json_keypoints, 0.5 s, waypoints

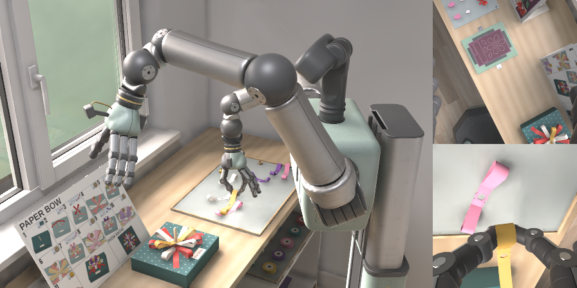R 279 -433 96, -6 27 -96, -95 29 14, 2, tips 0 -10 144, 23 80 144, 0 9 146, -23 78 145. L 590 195 550, 37 23 -90, 52 -85 -1, 126, tips 0 76 145, 23 -74 147, 0 -74 147, -23 -74 147. Base. Camera 338 1318 1167, 0 -89 -45, -100 0 -1
{"right": {"points": [286.0, -464.7, 211.5, 289.7, -435.7, 94.7, 269.0, -429.4, 97.6], "thumb": [0.0, -10.1, 143.7], "index": [23.0, 80.2, 144.1], "middle": [0.0, 9.4, 146.3], "ring": [-23.0, 77.9, 144.8]}, "left": {"points": [546.3, 167.8, 658.1, 628.2, 133.1, 549.4, 551.9, 257.7, 550.3], "thumb": [0.0, 75.7, 144.9], "index": [23.0, -74.0, 146.6], "middle": [0.0, -74.0, 146.6], "ring": [-23.0, -74.0, 146.6]}, "base": [0.0, 0.0, 0.000]}

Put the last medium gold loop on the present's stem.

{"right": {"points": [410.3, -393.6, 246.2, 408.1, -365.2, 129.2, 388.4, -363.4, 131.7], "thumb": [0.0, -4.2, 141.1], "index": [23.0, 78.0, 145.1], "middle": [0.0, -2.8, 140.8], "ring": [-23.0, 77.7, 144.6]}, "left": {"points": [545.1, 168.9, 658.8, 627.1, 134.1, 550.2, 550.8, 258.7, 550.9]}, "base": [-0.9, -0.1, 0.000]}
